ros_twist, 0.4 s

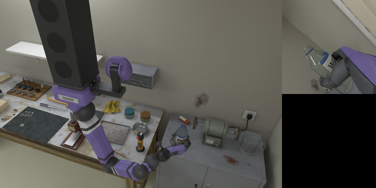R 500 160 406, -2 100 -1, 100 2 0, 56, tips 18 10 123, 21 82 123, 4 80 123, -13 81 119, -28 98 100. Base. Camera 559 -691 1347, -26 74 -61, 94 34 0

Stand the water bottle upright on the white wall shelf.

twist: {linear: {x: 0.000, y: 0.000, z: 0.000}, angular: {x: 0.00, y: 0.00, z: 0.00}}
gripper: {position: 0.041}
thumb: {thumb_x: 0.000, thumb_y: 0.000, thumb_z: 0.000}
index: {index_x: 0.000, index_y: 0.000, index_z: 0.000}
middle: {middle_x: 0.000, middle_y: 0.000, middle_z: 0.000}
ring: {ring_x: 0.000, ring_y: 0.000, ring_z: 0.000}
little: {little_x: 0.000, little_y: 0.004, little_z: -0.001}
cmd_vel: {linear: {x: -0.304, y: 0.002}, angular: {z: 0.004}}
